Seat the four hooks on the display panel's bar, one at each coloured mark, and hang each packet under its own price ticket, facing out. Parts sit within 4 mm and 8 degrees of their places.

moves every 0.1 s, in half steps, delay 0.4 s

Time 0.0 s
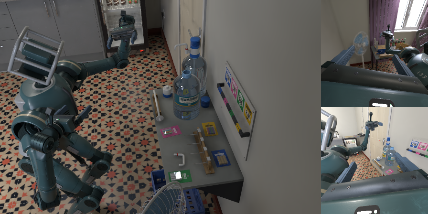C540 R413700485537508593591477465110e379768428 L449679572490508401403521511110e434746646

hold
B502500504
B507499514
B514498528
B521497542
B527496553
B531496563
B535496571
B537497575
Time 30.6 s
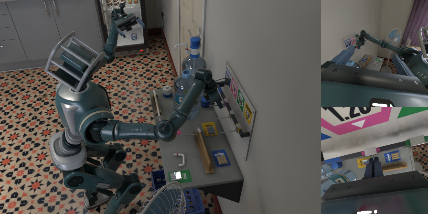C540 R568755541543590506514500401004e499743491 L462689625547508412413521455110e408756678

R465506495
R440512490
R419516490e485510442
R415536496e483508440
R427562507e485522452
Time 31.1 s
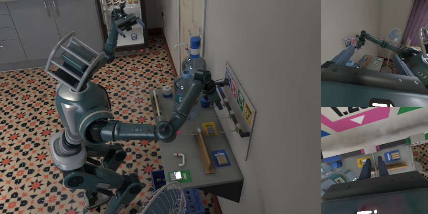C540 R566756541543590506514500401020e499744490 L462689625547508412413521455110e408756678

R445586518501500502503e489536472
R460596526
R467596528501500502504
R469598527
R471596526
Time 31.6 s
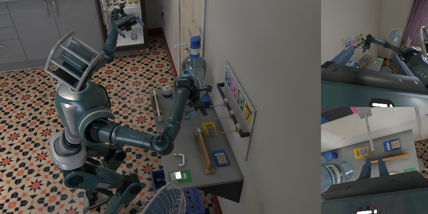C540 R547766540544590506514499401020e496748477 L462689625547508412413522455110e408756678

R471592526
R474578523500498500503
R480558517
R489536510
R496516506
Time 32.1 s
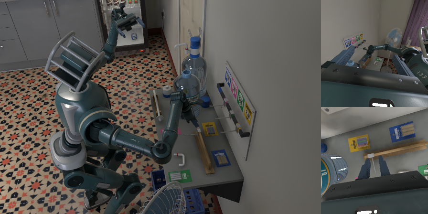C540 R538789546543590506514500401025e494759474 L462689625547508412413521455110e408756678

hold
hold
hold
hold
hold
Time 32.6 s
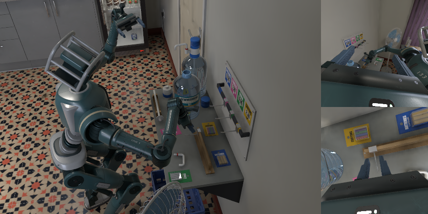C540 R534802550543590506515500401028e493765475 L462689625547508412413521455110e408756678

hold
R504518499
R508538499
R511550501500502500500
R511548503
R509542501
R506530500
R504516501
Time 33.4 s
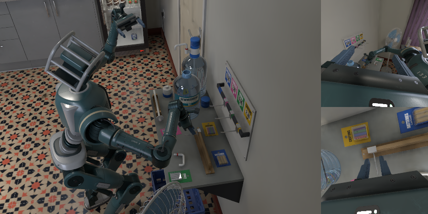C540 R535807550543590506515500401028e493766475 L462689625547508412413521455110e408756678

hold
hold
R500500500500500500472
hold
hold
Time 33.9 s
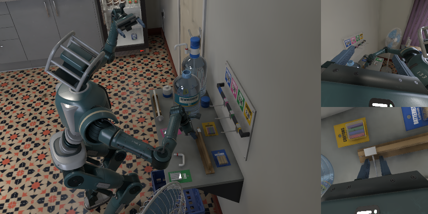C540 R537815551543590506514500401028e492770476 L462689625547508412413521455110e408756678

hold
hold
hold
hold
hold
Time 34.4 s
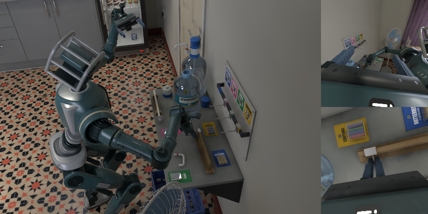C540 R537815551543590506514500401005e492770476 L462689625547508412413521455110e408756678

R500472500
R503444501
R518420511
R538410521e522462535
R552400525e525452544
R548400526
R544396526
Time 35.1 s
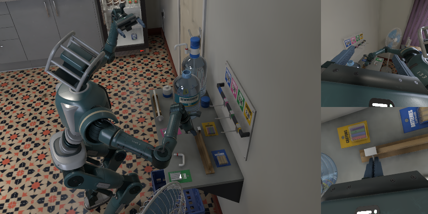C540 R537810551542590506514500401003e493768476 L462689625547508412413521455110e408756678

R539394523
R534392521
R531392517
R528392516
R526398515
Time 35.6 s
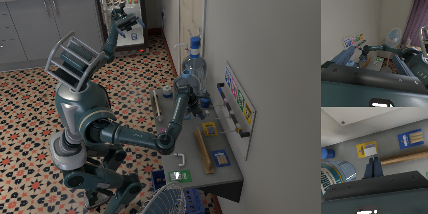C540 R549785557543590506514500401003e499757487 L462689625547508412413521455110e408756678

R520418510
R513442506
R508470504
hold
hold
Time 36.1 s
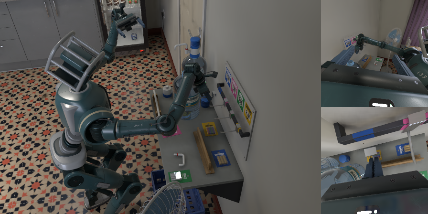C540 R556759561543590506514500401003e500741501 L462689625547508412413521455110e408756678

hold
hold
R516502503
R531504505
R529502505500498500500
R520500502
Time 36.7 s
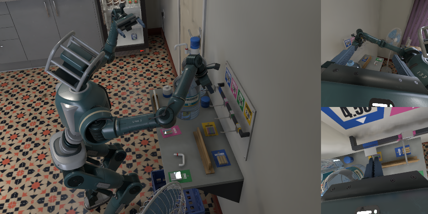C540 R559749563543590506514500401003e500736505 L462689625547508412413521455110e408756678

R511504501
R504512501
R500520500
R498524501
R498526501
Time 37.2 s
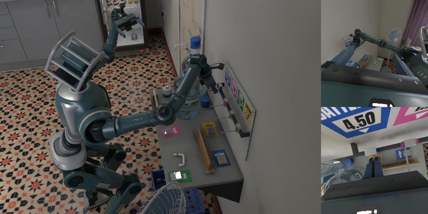C540 R564749564543590506515500401003e500735509 L462689625547508412413521455110e408756678

R500522500
R500512500
hold
hold
hold
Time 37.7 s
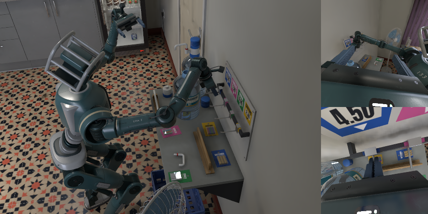C540 R565754564543590506515500401003e500738507 L462689625547508412413521455110e408756678

hold
hold
hold
R500502500500500500517
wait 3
R487502498
R463506495
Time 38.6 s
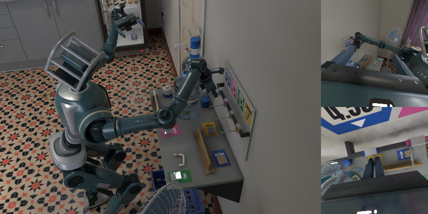C540 R565756564543590506515500401011e500739507 L462689625547508412413521455110e408756678

R437512489501502502500
R415516485503502501500
R416524475508506504503e495526432
R433532463518514509500e491530425
R457538453525520513500
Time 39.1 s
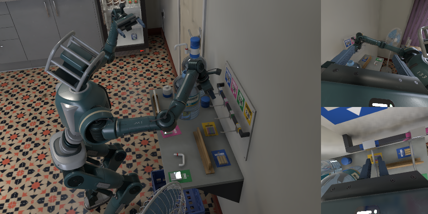C540 R561757563543590506515500401020e500740504 L462689625547508412413521455110e408756678

R475540449528522514500
R485540446527524512505
R488542445525524513500
R494542441525524513503
R499542439525526513500
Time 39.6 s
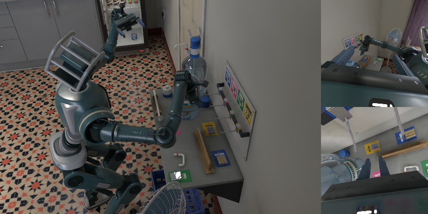C540 R543763555540591513505512401023e499748486 L462689625547508412413521455110e408756678

R504544440523526513503
R508544441524524515500
R514544441524524515503
R519542441523526513500
R521544443522526516504
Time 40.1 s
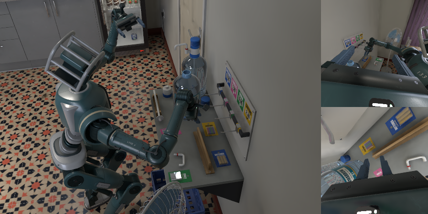C540 R541775539534590527478536409034e490756466 L462689625547508412413521455110e408756678

R526542445522526516500
R531540448522524516503
R535540451521524519500
R538538454521524520503
R539536458519524521500
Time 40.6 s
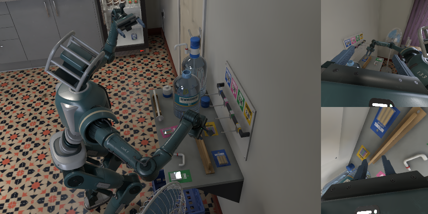C540 R545787523529588539453548426041e479759452 L462689625547508412413521455110e408756678

R538534460516522522504
R539532464514522525500
R540530468511524526503
R539526471507524527500
R536524474505524528500
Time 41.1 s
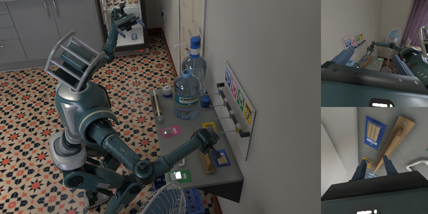C540 R555797511523584549430549449051e476760449 L462689625547508412413521455110e408756678

R532522477501524529500
R529520480497522528505
R524518484494520527500
R519514488493518523500
R512508492493514517500
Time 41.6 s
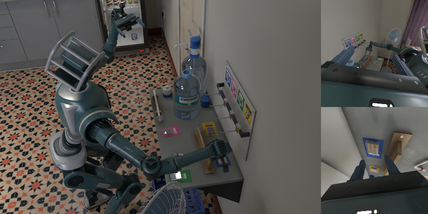C540 R565804503513584552410533470054e483764458 L462689625547508412413521455110e408756678

R506504494495510510500
hold
hold
hold
hold
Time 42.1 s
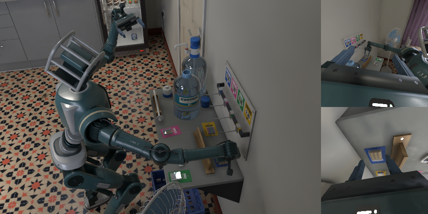C540 R570808500503588547402512484059e493761473 L462689625547508412413521455110e408756678

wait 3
R500514513
R498528526
R495536535498498501500
R495534535
R497528530500500500500
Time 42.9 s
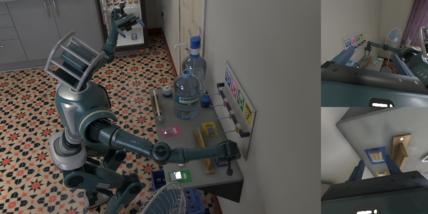C540 R570808499503589546402511485059e494761474 L462689625547508412413521455110e408756678

R499522521
R497512511
hold
hold
R500498500500500500497
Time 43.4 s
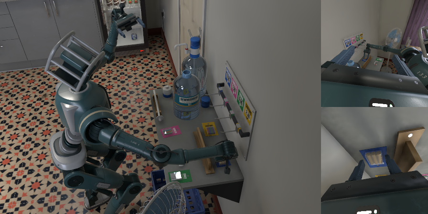C540 R569816507502589546402511484059e493765475 L462689625547508412413521455110e408756678

hold
R500500500500500500497
hold
R500500500500500500497
hold
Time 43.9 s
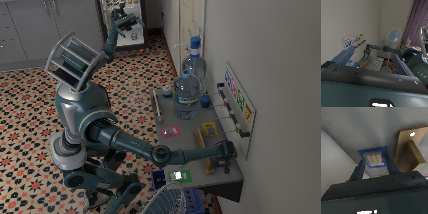C540 R569817508502589546402511484056e493766475 L462689625547508412413521455110e408756678

R500500500500500500497
hold
R500500500500500500497
hold
hold
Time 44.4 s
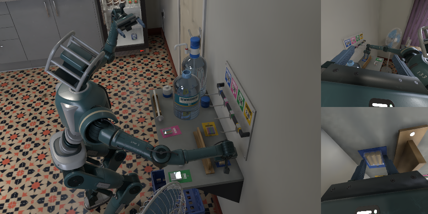C540 R569817508502589546402511484050e493766475 L462689625547508412413521455110e408756678

hold
R500474500
R500448500502500499500
R500438506510506493500
R497446511519510488500
R494462513524514484500
R495476516527516481500
R495482516529516478500
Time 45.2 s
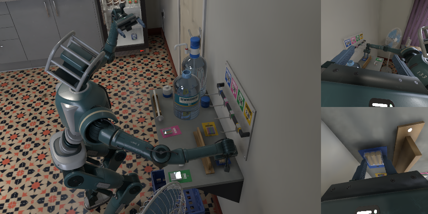C540 R569812509503589546402511484046e493764474 L462689625547508412413521455110e408756678

R495480518529518478500
R495478518527518479500
R495476518527518479500
R495476518527518479500
R494476519527520479500
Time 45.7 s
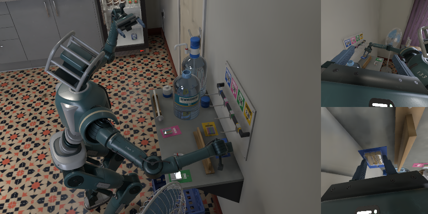C540 R568803512520577560403526499046e483767459 L462689625547508412413521455110e408756678

R494474519527520479500
R492472521525520479500
R491472524525520479500
R488472527527520479500
R486470530527522479500
